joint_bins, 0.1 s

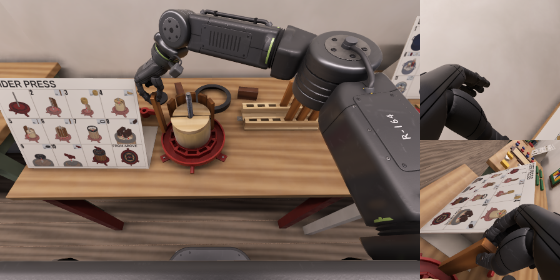R joints 95 2 -93 67 114 -56 -30, 519 159 234, 0 0 -100, 1 100 0, 7, tips 13 29 105, 20 49 105, 6 49 106, -8 36 47, -18 35 43. L joints 85 106 -64 114 126 -37 -25, 451 405 419, 55 -27 -79, -71 34 -62, 81, tips 13 10 103, 18 -89 104, 3 -90 105, -11 -90 102, -24 -88 86. Torso joints 684. Base. Head 0 54. Camera 126 3 584, 58 0 -82, 0 -100 0

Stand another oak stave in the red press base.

126 132 128 132 127 129 128 0 128 128 128 128 128 128 128 128 128 128 128 128 128 128 128 128 128 128 128 128 128 128 255 128 128 128 128 128 128 128 128 128 128 128 128 128 128 128 128 128 128 128 128 128
